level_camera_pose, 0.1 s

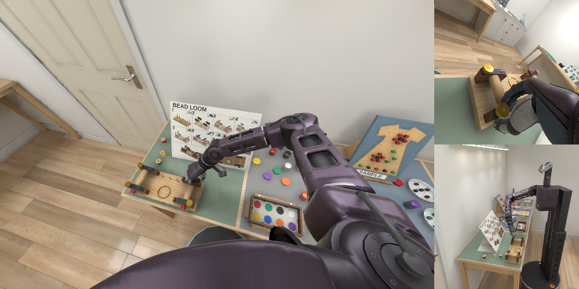R -86 612 235, 1 100 0, -93 1 -36, 31, tips 13 17 105, 20 61 105, 6 61 105, -8 34 54, -18 33 49. Base. Head -8 55. Camera 698, 0 82 57, 100 0 0
R479653309501600500407501464031t500500500i500500500m500500500r500500500l500500500 B500500500 E500500

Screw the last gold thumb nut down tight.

R479653308500600500408500460031 E499500
